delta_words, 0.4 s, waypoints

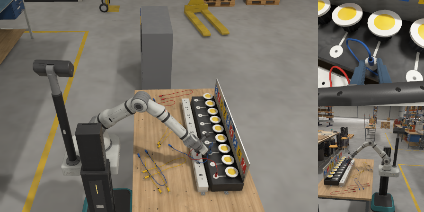R 337 1381 1305, 62 72 31, 45 0 -89, 22. Base. Camera 1480, 1 62 79, 100 -1 0

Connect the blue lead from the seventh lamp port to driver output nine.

R left 55 up 76 near 6 tipnear 3 cw 7 tipleft 7 open 9
